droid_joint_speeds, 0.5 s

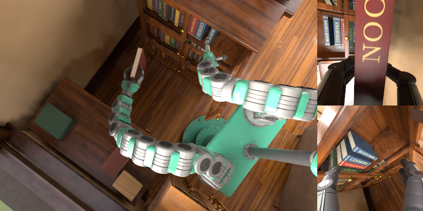R joints -26 2 -11 31 -31 20 -104, 465 -250 284, 22 -73 -65, -79 26 -55, 126, tips 0 -75 145, 12 74 147, -12 74 147. L joints 2 16 16 24 71 23 127, 733 60 225, 38 -91 -14, 92 39 -1, 21, tips 0 21 144, 12 -17 146, -12 -17 146. Camera 375 275 1336, 12 -12 -99, -77 -64 -1

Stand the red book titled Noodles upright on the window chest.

[0.04, 0.08, -0.16, 0.01, 0.14, -0.06, 0.36, 0.00, 0.000, 0.000, 0.000, 0.000, 0.000, 0.000, 0.000, 0.000, 0.000, 0.10, 0.04, 0.09, -0.07, 0.01, -0.02, 0.12, 0.95, 0.000, 0.000, 0.000, 0.000, 0.000, 0.000, 0.000, 0.000, 0.000]
